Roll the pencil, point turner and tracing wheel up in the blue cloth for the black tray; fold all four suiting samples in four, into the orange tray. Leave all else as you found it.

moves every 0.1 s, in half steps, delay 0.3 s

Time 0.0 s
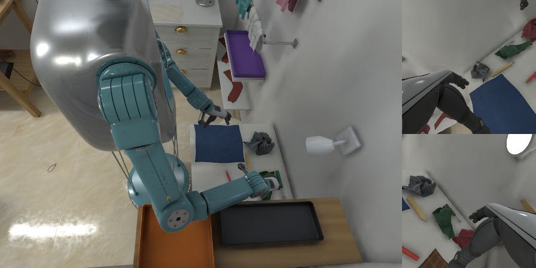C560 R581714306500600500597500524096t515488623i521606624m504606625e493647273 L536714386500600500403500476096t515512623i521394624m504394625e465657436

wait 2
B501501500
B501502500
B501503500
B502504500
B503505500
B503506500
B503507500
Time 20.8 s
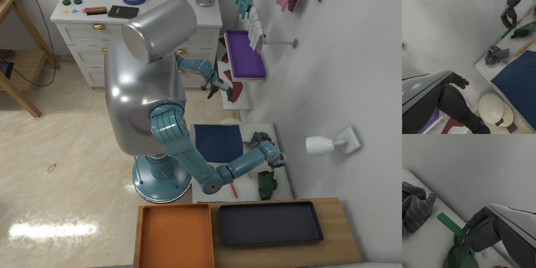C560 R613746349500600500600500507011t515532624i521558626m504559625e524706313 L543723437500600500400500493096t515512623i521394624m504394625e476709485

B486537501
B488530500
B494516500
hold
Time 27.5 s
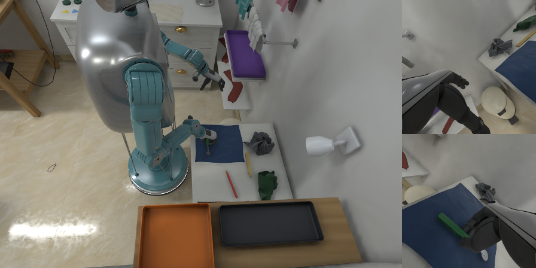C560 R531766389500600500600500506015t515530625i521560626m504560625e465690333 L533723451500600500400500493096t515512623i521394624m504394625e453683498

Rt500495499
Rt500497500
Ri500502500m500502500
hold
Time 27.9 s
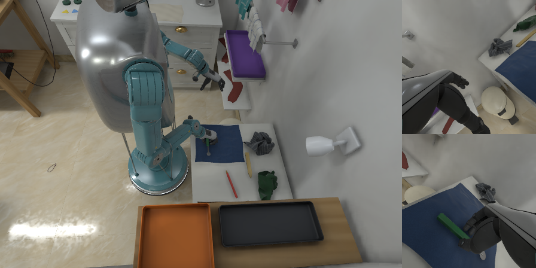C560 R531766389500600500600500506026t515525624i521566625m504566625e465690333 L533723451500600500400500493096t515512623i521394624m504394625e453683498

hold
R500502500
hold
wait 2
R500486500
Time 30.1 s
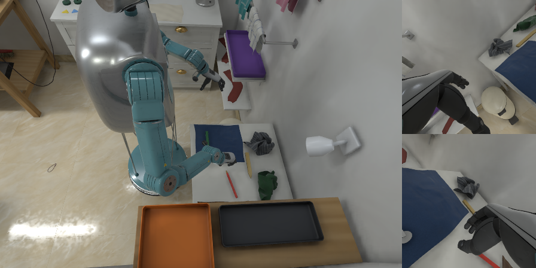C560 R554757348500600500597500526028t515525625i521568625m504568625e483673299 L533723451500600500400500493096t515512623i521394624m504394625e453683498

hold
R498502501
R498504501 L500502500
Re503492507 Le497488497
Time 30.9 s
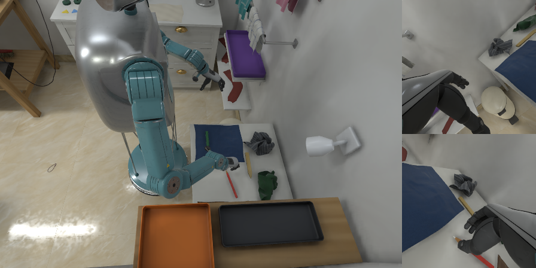C560 R555757346500600500596500527028t515525625i521568625m504568625e484671299 L533723451500600500400500493096t515512623i521394624m504394625e452680498

Re502480523 Le494468492
R500500500e501482522 L500500500e494472492
Re501486517 L500498500e495478493
R501498502 Le498484496
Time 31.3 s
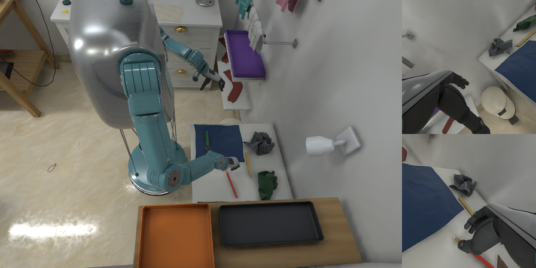C560 R555757346500600500596500527028t515525625i521568625m504568625e484667304 L533723451500600500400500493096t515512623i521394624m504394625e451673496

hold
hold
hold
hold
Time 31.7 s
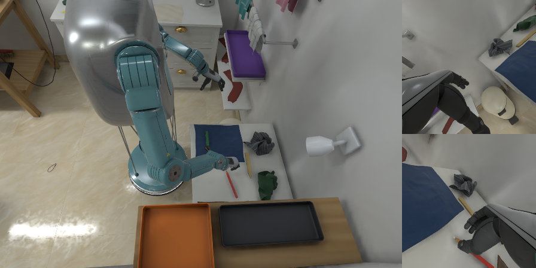C560 R555757346500600500596500527028t515525625i521568625m504568625e485664307 L533723451500600500400500493096t515512623i521394624m504394625e450670495

hold
R507504477501498502500
R516510456
R520512445500496500500
R518512446500496500500
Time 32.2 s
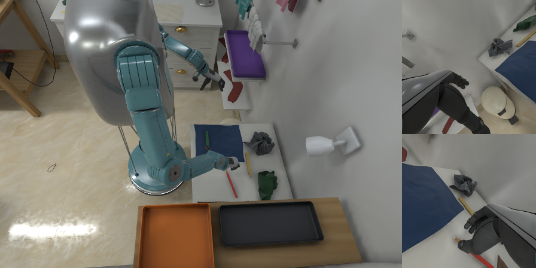C560 R556757345500600500596500527028t515525625i521568625m504568625e486664306 L533723451500600500400500493096t515512623i521394624m504394625e450670495

R518510446500496500500
R518512451
R512514468500498500500
R505518487
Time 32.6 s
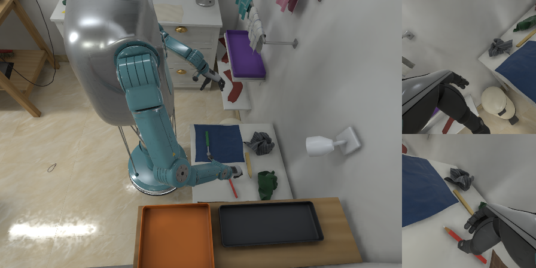C560 R560760333500600500595500530028t515525625i521568625m504568625e492660304 L533723451500600500400500493096t515512623i521394624m504394625e450670495

R500520500
R498522501
R500522500
R500518500
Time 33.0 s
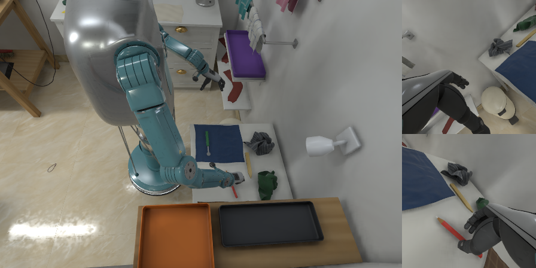C560 R561763329500600500595500531028t515525625i521568625m504568625e496660306 L533723451500600500400500493096t515512623i521394624m504394625e450670495

R501512502
hold
hold
hold
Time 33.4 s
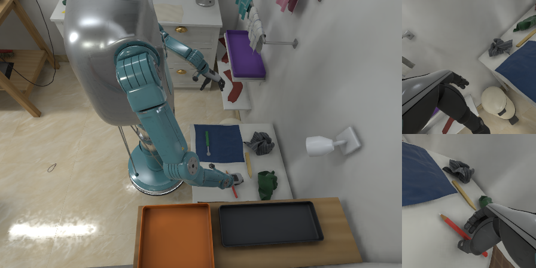C560 R561767329500600500595500531028t515525625i521568625m504568625e498661310 L533723451500600500400500493096t515512623i521394624m504394625e450670495

R497502499
R499504498
R500504500
hold
hold
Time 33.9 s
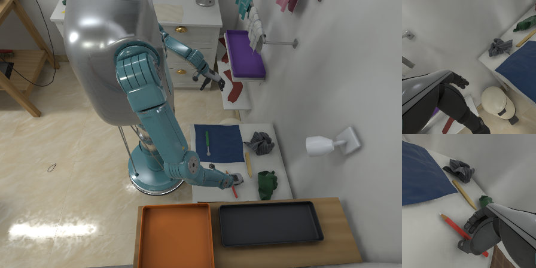C560 R561768329500600500595500531029t515525625i521568625m504568625e498662310 L533723451500600500400500493096t515512623i521394624m504394625e450670495

R500504500t501501499
R500506500
hold
Rt501502500
Rt501505499i500498500m500499500
Rt501512498i500494499m500497499
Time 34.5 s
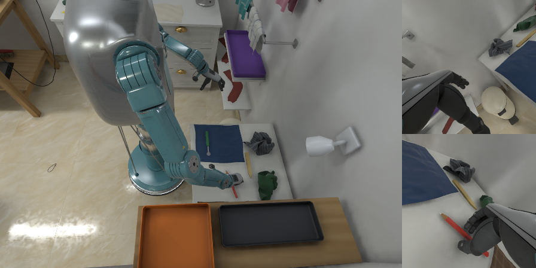C560 R561768329500600500595500531029t515524624i521568625m504568625e498662311 L533723451500600500400500493096t515512623i521394624m504394625e450670495

Rt502519495i499489497m500495498
Rt501514497m500495499
Rm500496499
Rt500499501i500499501m500498501
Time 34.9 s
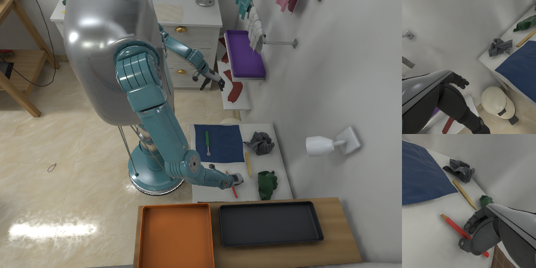C560 R561768329500600500595500531015t516534622i521563624m504565624e499662311 L533723451500600500400500493096t515512623i521394624m504394625e450670495

R500500500t499495502i500501501m500500501
Ri500500501
Rt500499501m500499501
R500500500i500499500
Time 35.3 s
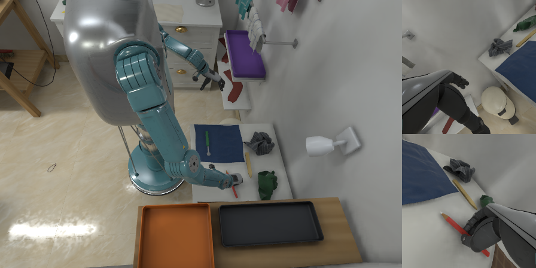C560 R561768329500600500595500531009t516537622i520560624m504562624e498662311 L533723451500600500400500493096t515512623i521394624m504394625e450670495

Rm500499500
R499500498t500502500i500498500m500498500
hold
R500498500
Rt500502500i500498500
Rm500498500
Rt500503500i500498500
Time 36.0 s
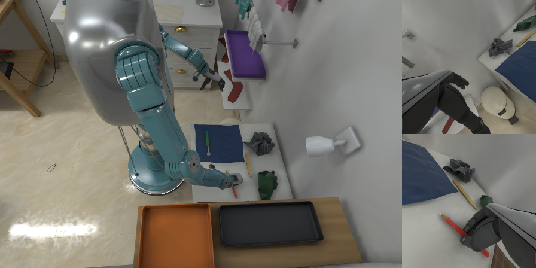C560 R561768329500600500595500531009t516536623i520559624m504560625e498662310 L533723451500600500400500493096t515512623i521394624m504394625e450670495

Rt500503499i500497500
Rt500504499m500498500
R500500500i500497499m500497499
R500494500t500504499i500497499
R500486500i500497499
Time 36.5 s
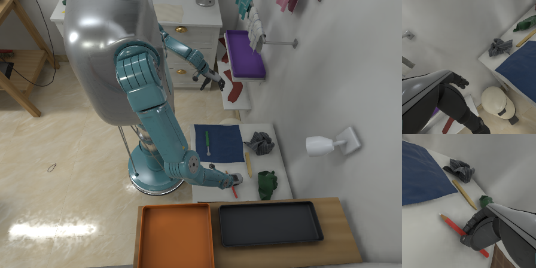C560 R561767329500600500595500531007t516537624i521558625m504559625e498662310 L533723451500600500400500493096t515512623i521394624m504394625e450670495

R499482498t500504499
R497480503
R490476517500504500500t500502500i500498500m500499500
R484472533500508500500t500497502i501501501m500500501
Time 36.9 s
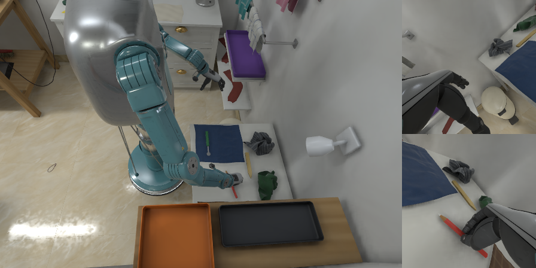C560 R561766329500600500595500531001t516540623i521556624m504557624e497660308 L533723451500600500400500493096t515512623i521394624m504394625e450670495

R481468537500510500500t500499502i501499501m500497501
R483470536500510500500t500501501i500498501m500496501
R490480522t500504500i500496500m500495500
Rt500502499i500499499m500499499
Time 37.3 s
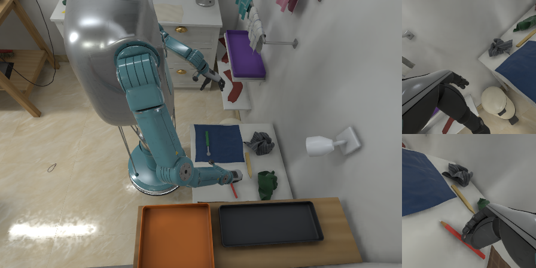C560 R559760334500600500596500527001t515540624i521555625m504556625e488662304 L533723451500600500400500493096t515512623i521394624m504394625e450670495

R500500500t500507498i500495498m500498499
Rt501512496i499492497m501497498
Rt501513495i499491497m501496498
R500500500t501510496i499495498
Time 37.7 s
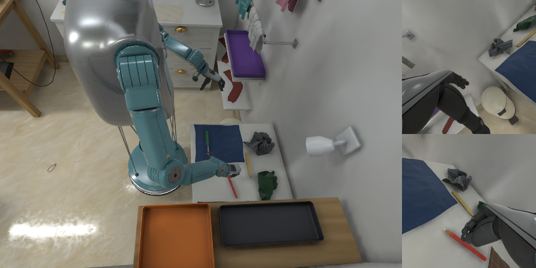C560 R557757337499600500597500524000t515541624i521553625m504552625e485662304 L533723451500600500400500493096t515512623i521394624m504394625e450670495

Rt500496501i500510502m500493494
Rt499472504i499530504m501487475
Rt498458503i497543501m502490459
Rt497452498i496536498m502498461
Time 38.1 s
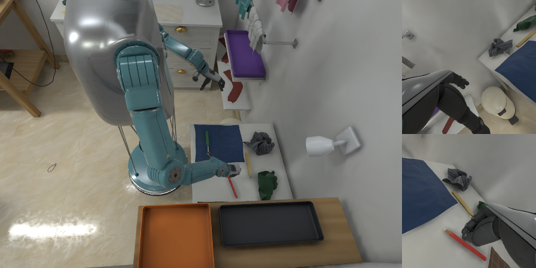C560 R557757337499600500597500524000t515544623i521553625m505550624e485662304 L533723451500600500400500493096t515512623i521394624m504394625e450670495

Rt501467496i495524495
Rt502481496i497514496
Rm500502496
Ri499503499m500502497
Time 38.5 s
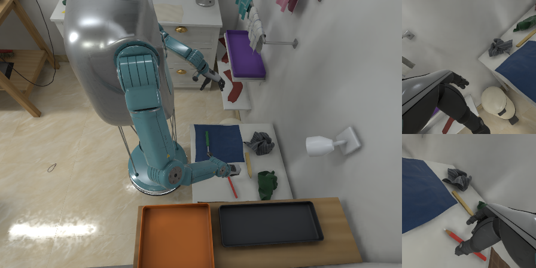C560 R557757337499600500597500524052t513501626i518595627m506540581e485662304 L533723451500600500400500493096t515512623i521394624m504394625e450670495

hold
R501502497t500509501i500495501
R504504494t500515501i500489502
R505504491500498500500t500515498i500488501
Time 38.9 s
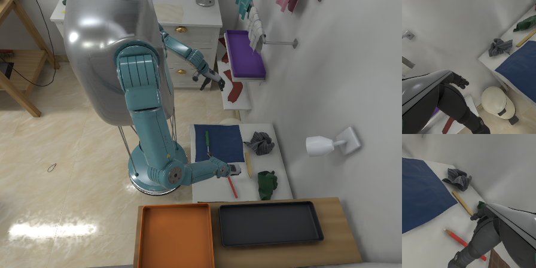C560 R557757337499600500597500524071t515489623i515606624m507544575e485662304 L533723451500600500400500493096t515512623i521394624m504394625e450670495

R505506491500496500500t500512493i500487496
R504506489t500511486i500488490
R505506491500498500500t500510485i500488484
R504506489500498500500t501511488i501489486
